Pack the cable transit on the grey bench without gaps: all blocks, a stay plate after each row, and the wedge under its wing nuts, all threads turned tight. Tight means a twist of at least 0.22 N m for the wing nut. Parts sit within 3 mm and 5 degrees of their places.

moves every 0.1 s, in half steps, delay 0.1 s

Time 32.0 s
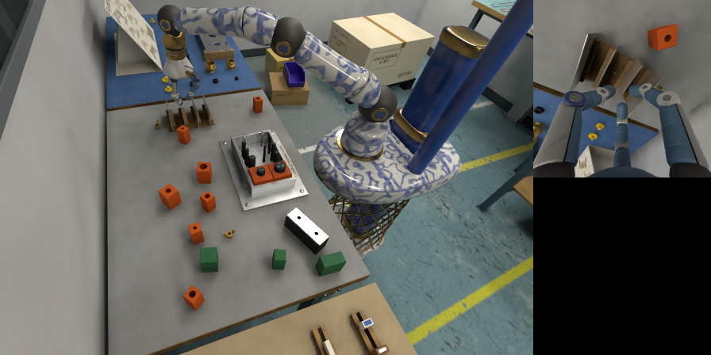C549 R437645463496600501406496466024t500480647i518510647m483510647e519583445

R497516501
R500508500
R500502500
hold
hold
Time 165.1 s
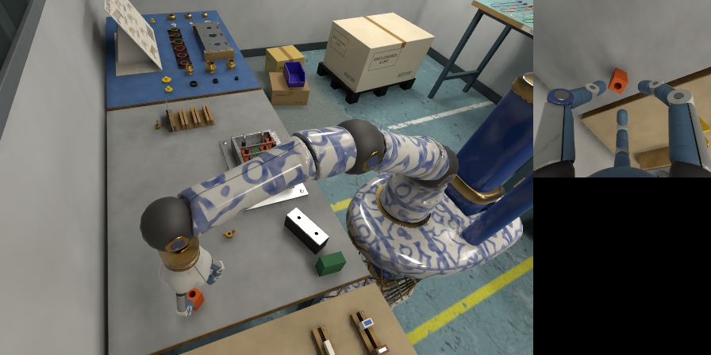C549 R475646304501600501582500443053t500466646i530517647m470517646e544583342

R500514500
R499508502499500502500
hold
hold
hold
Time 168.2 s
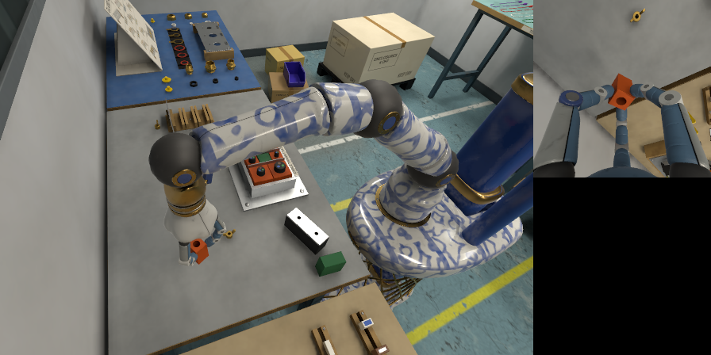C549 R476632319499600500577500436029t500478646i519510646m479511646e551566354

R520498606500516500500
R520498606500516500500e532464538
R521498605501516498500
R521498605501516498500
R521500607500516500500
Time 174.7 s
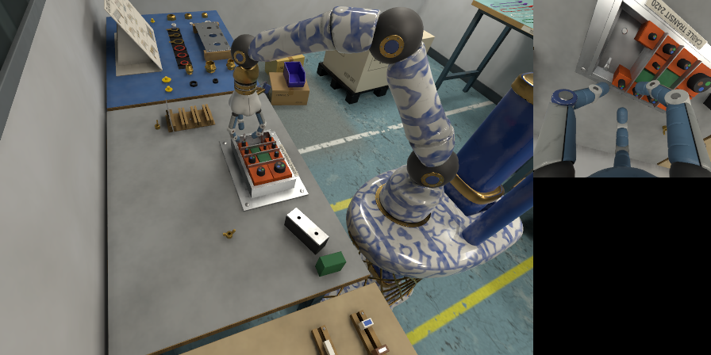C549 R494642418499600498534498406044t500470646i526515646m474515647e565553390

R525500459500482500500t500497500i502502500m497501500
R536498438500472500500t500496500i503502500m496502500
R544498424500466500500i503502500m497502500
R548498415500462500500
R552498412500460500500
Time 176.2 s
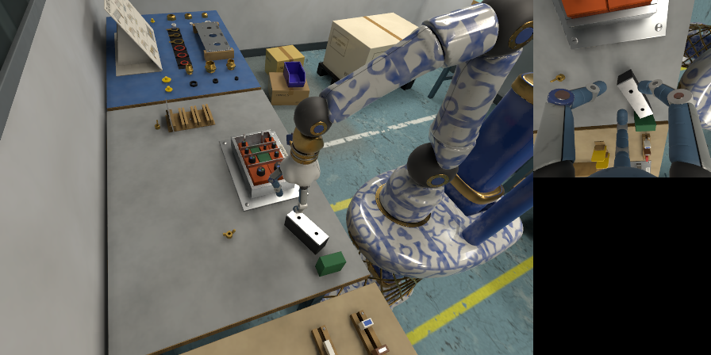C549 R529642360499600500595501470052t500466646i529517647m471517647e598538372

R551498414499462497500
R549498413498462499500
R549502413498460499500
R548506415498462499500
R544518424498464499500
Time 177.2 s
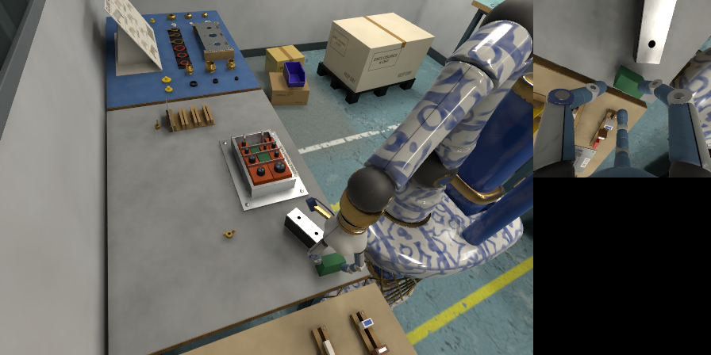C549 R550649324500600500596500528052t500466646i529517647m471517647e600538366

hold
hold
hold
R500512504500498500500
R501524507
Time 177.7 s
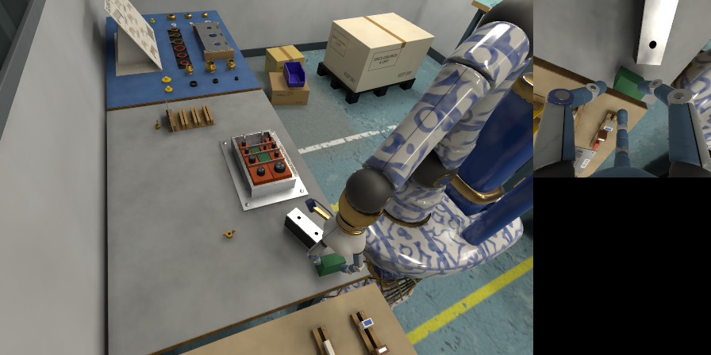C549 R550650324500600500596500528052t500466646i529517647m471517647e599538366

R501532507500498500500
R500534504t500502500i498499500m503498500
R501528503t500504500i496498500m505497500
R502520501t500504500
Rt500504500i496498500m505497499
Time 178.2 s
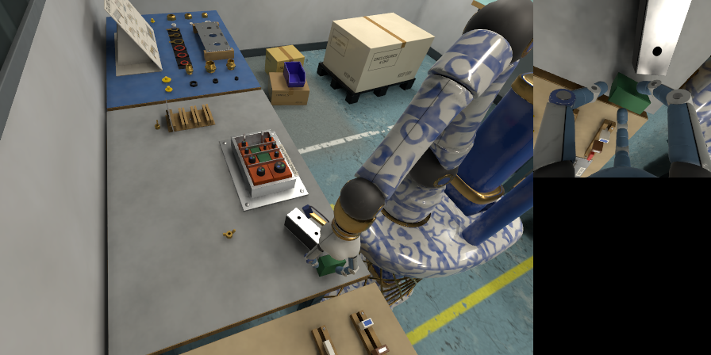C549 R550658325500600500596500529046t500469646i527516647m474516647e593539365

R500502500t500504500i496497500m505497499
Rt500504500i496497500m505497500
Rt500504500i496497500
Rt500504500i496498500m504498500
Rt500504500i495498500m500500499
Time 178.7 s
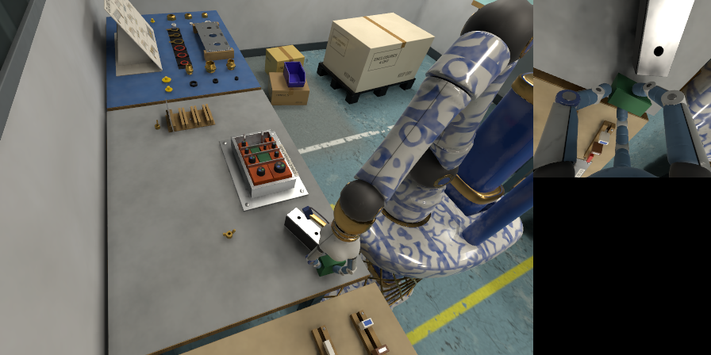C549 R550659325500600500596500529034t500475646i522512647m479512647e593540365

Rt500504501i499500500
Rt500501500i497499499m504498499
Rt500503498i494496497m509495497
Rt500503498i492496497m510494497
R500498500t500504498
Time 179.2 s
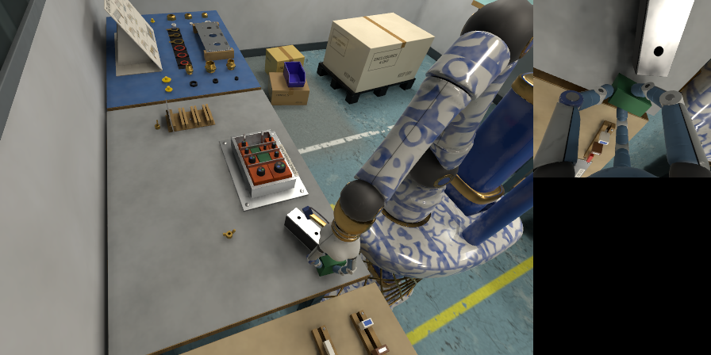C549 R550659325500600500596500529031t500477647i521512647m479512647e593540365

R500482500m508496497
R500462500m508497497
R500442500500504500500i492498497
R498426504501510498500t500504498
R494418511501530498500t500505498i491497496m509496496
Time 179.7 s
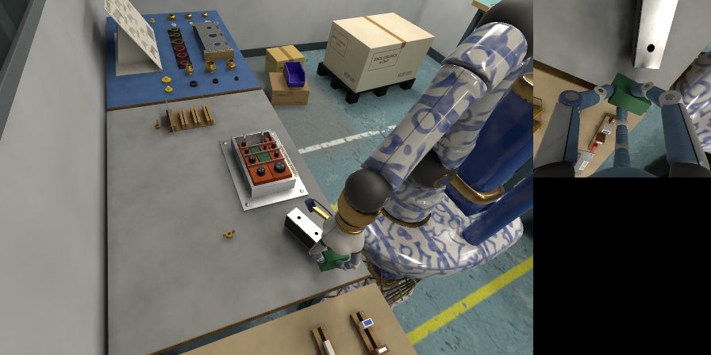C549 R550650325500600500596500527030t500478646i520511647m480511646e598538366

R490422522501552498500t500506498i490496496m511496496
R482434542498566499500t500505498
R473448563498570499500
R467468578501572498500
R461486584501572498500i490496496
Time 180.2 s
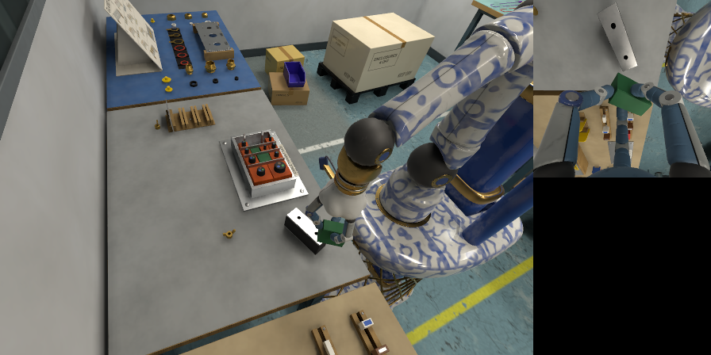C549 R546632336500600499597500475029t500478645i520511646m480511647e611537369

R460496585501570498500
R461500588501570498500
R463500589501572498500
R462500586501570498500
R463500585503570499500
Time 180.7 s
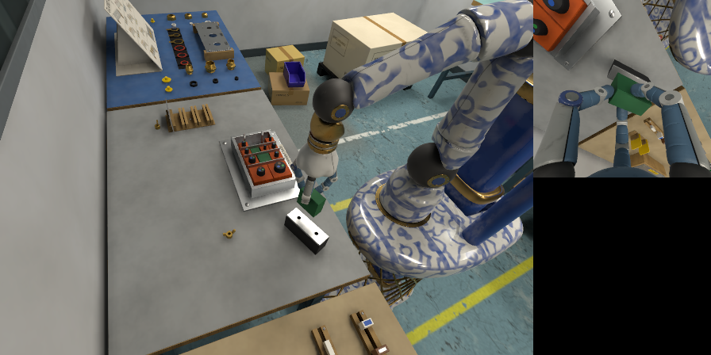C549 R536631359501600498561498420029t500478645i520511646m480511647e609537371

R463500585503570499500
R462500586501570498500
R462500586501570498500
R462500586503570499500
R465500586503570499500
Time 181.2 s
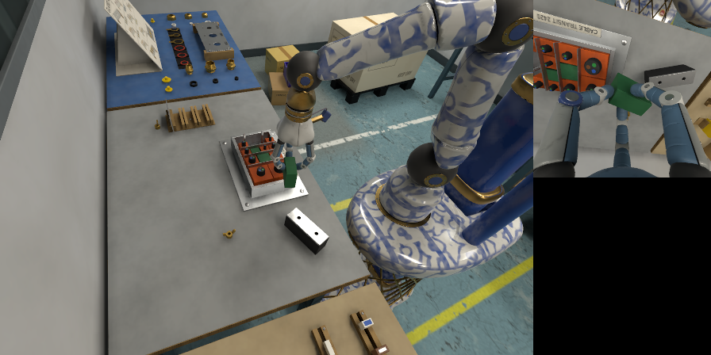C549 R525631382502600498499498400029t500478645i520511646m480511647e600538375

R465500586500570500500
R462500586500572500500i489497496
R462500586503572499500
R463500585503570499500
R463500585501570498500
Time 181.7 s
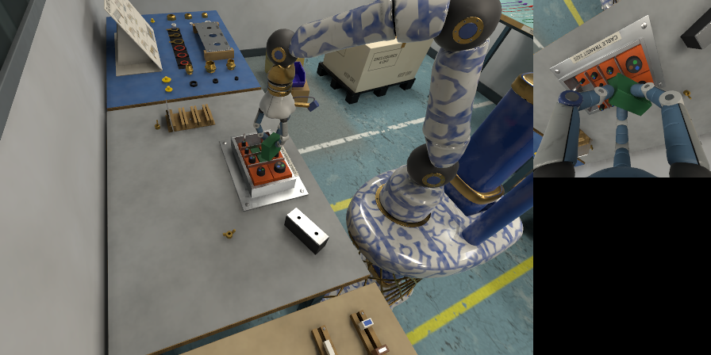C549 R515632405502600498438499422029t500478645i520511646m480511647e587541381

R464502583501568498500
R471504571503558499500
R479506552502544501500
R487512527502526501500
R494514511502510501500
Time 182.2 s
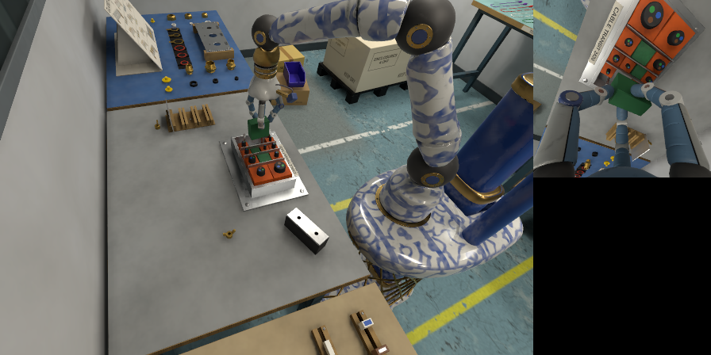C549 R508633423502600497407501463029t500478645i520511646m480511647e575547388

R499512502
R502506501
R500502500
hold
hold
hold
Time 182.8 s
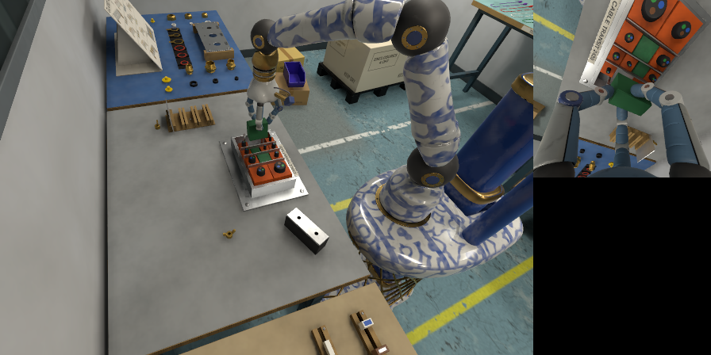C549 R507635423502600498406501465029t500478645i520511646m480511647e574548388

R504502502497502505500m512496495
R505506503495502509500
R505510503
R502514501
R498516499
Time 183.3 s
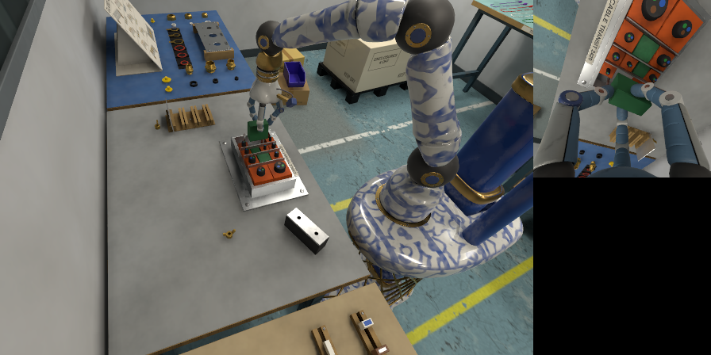C549 R508637424498600496406496466029t500479645i520511646m480511647e575547389

R500516500
R500516500
R500516500
R501518498
R502520496
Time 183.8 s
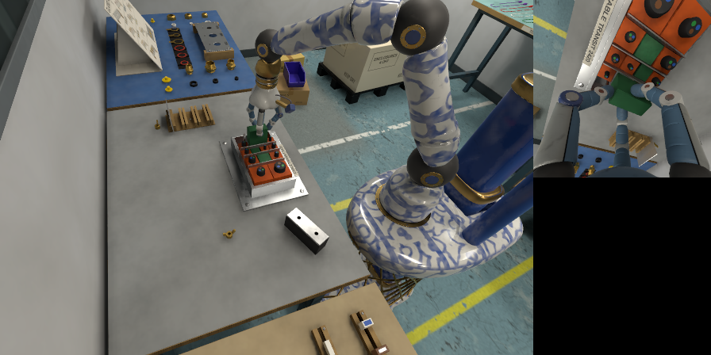C549 R508642424498600496406496466029t500479645i520511646m480511647e574548389

R501522498
R501524498t500503499i489496495
R501518498
hold
R500500500
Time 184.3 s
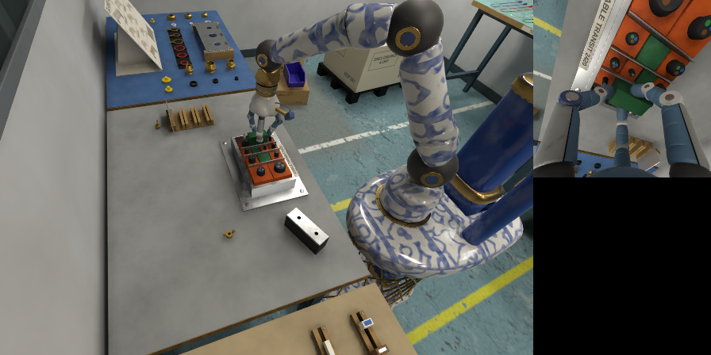C549 R508647423498600496406496466029t500478645i520511646m480511647e572549390

R500500500
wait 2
Rt500503499i492497497m509497497
R500496500t500501500i497499499m503499499
Rt500499500i501500500m499500500
Rt500499500i501501500m499501500
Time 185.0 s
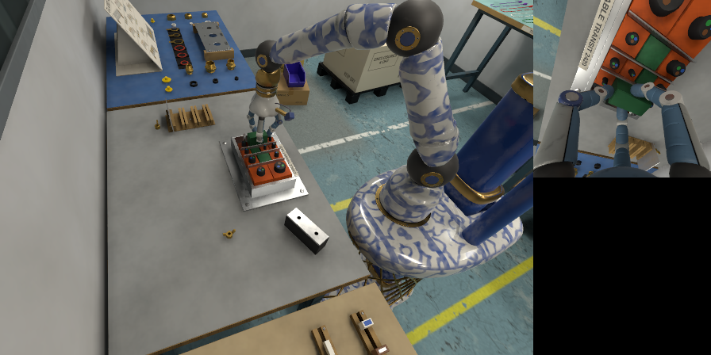C549 R508647423498600496406496466029t500478646i520511646m480511647e572549390

R500498500t500498500i501501500m499501500
R500494500t500497500i501502500m498501500
R500490500t500494500i504503500m495503500
R500484500i504503500
R500480500t500496501
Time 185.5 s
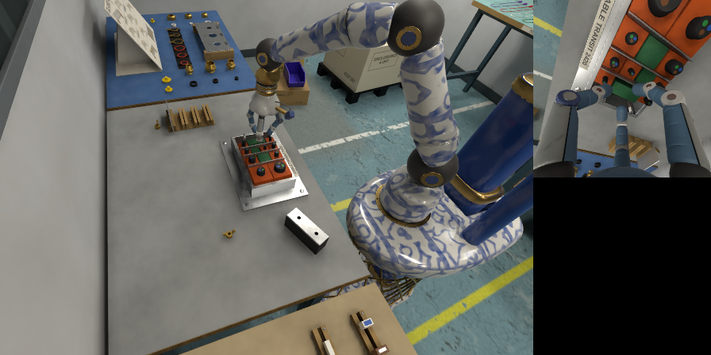C549 R508646423498600496406496466034t500475646i522513647m478512647e572549390

R500480500i502501500
R500488500
R500496500t500499500
hold
hold
B500498500
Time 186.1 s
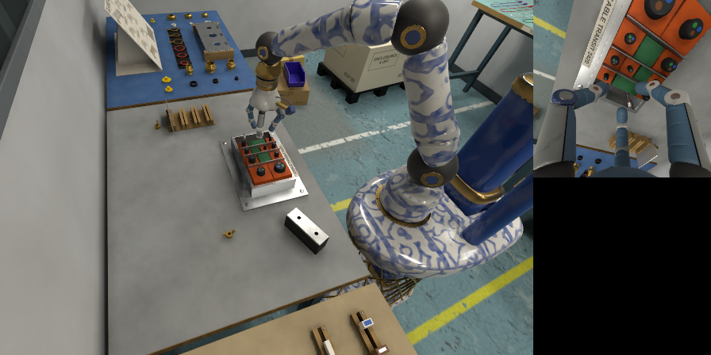C549 R508642423498600496406496466044t500470647i526515647m474515647e574548389

B500494500
B500488500
B500482500
B500475500
B500469500
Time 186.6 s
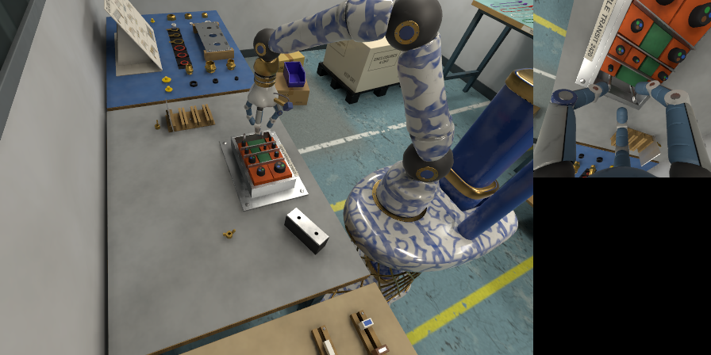C549 R506642429498600496406496466044t500470647i526515647m474515647e572548394

B500464501
B500460501
B500455500
B500451500
B500449500
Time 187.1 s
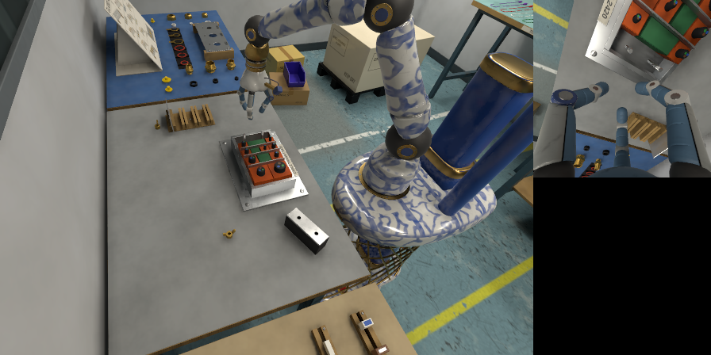C549 R500642446498600496406496466044t500470647i526515647m474515647e566548412

B500446501
B501444501
B501444501
B500444500
B500444500
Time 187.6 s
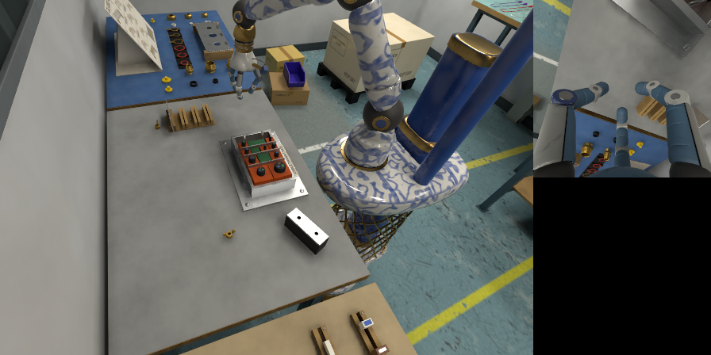C549 R489643476498600496406496466044t500470647i526515647m474515647e556548439

B500446500
B500448500
B500452501
B500455501
B500459500
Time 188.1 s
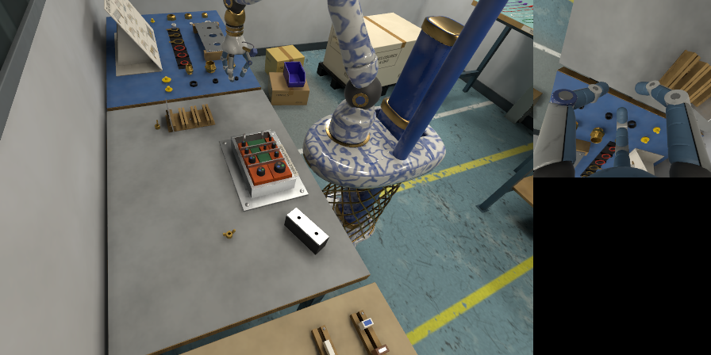C549 R479643502498600496406496466044t500470647i526515647m474515647e546548466

B500463500
B500469500
B500475500
B500481500
B500488500
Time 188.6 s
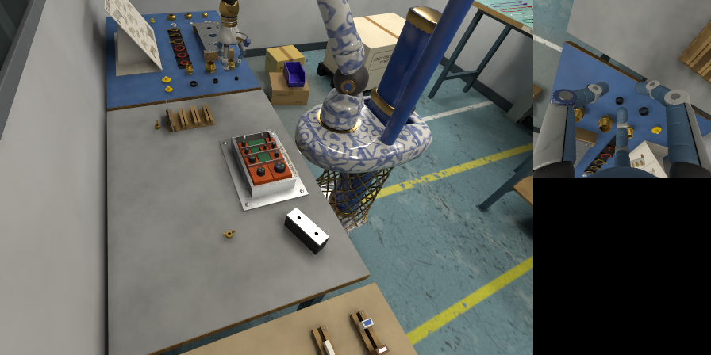C549 R474642518498600496406496466044t500470647i526515647m474515647e540548483

B500494500
hold
hold
R486500483
R471500466t500503500i498499500m503498500
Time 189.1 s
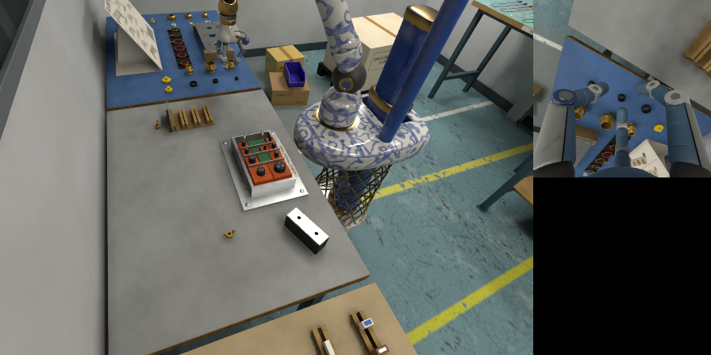C549 R473642520498600496406496466044t500470647i526515647m474515647e539548487

R455500445t500508500i496497500m505497500
R445500431503500499500t500510500
R438500422t500505500i496497500m505497500
R434502420t500504500i495498500m505497500
R432502420500502500500i495498500
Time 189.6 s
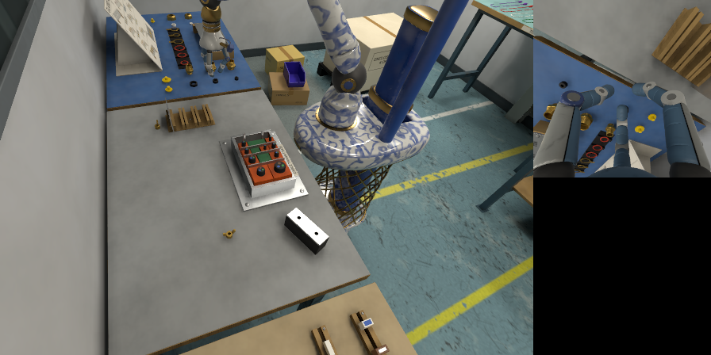C549 R459642503499600497406498466031t500478647i522512647m479512647e533551482

R434502420t500503499i497498499m504498498
R432502420502500501500t500507498i493496497m508496497
R435502419502500501500t500500501i499499500m501500500
R435502419t500498501m498501501
R434504420502500501500
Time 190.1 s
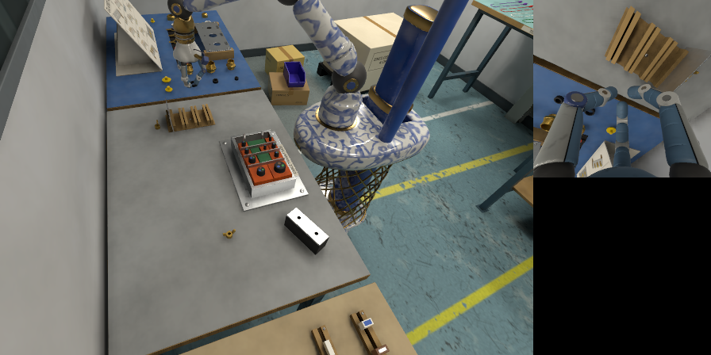C549 R441643482499600499406499466019t500483646i516509645m486508646e521559474

R434506420
R436508421500502500500
R445510433500502500500
R455514448
R477516471
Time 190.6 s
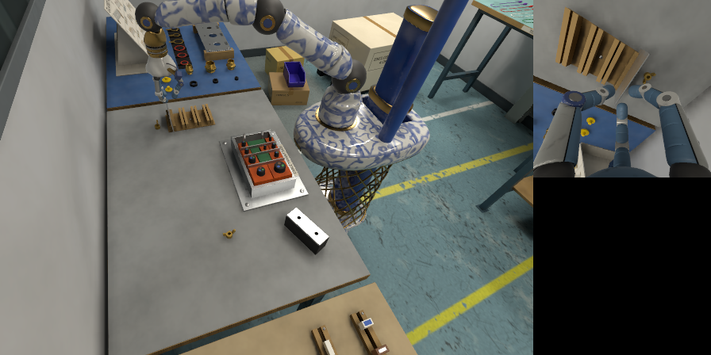C549 R425645462500600500405500467024t500480647i517510646m483510646e507576466

R491518491
R500512500500500500500
R499508502
hold
hold
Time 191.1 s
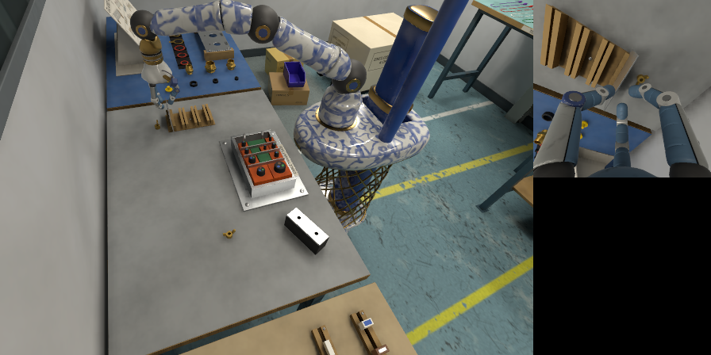C549 R423648460500600500406500467024t500480647i517510646m482510646e503582464

hold
R504516500
R508532502500498500500t500503500i498499500m502499500
R505534503t500506500i496498500m504498500
R502528501
R500516500t500506500i496498500m504498500
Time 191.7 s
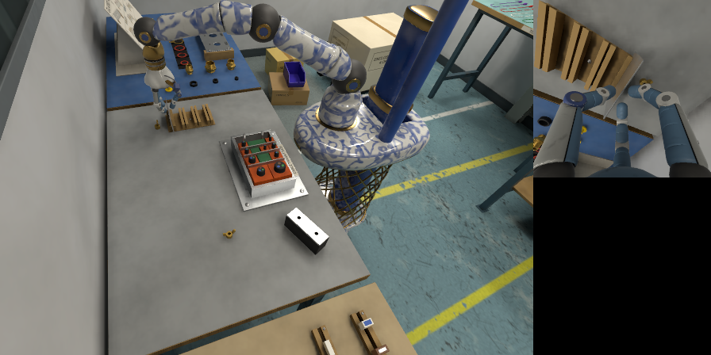C549 R424654460500600500406500466021t500482647i516509647m484509647e504581464

Rt500506500i496498500m504497500
Rt500505500i496498500m504497500
Rt500506500i496497500m504497500
Rt500502500i496497500m505498500
Rt500501499i495497500m505497500
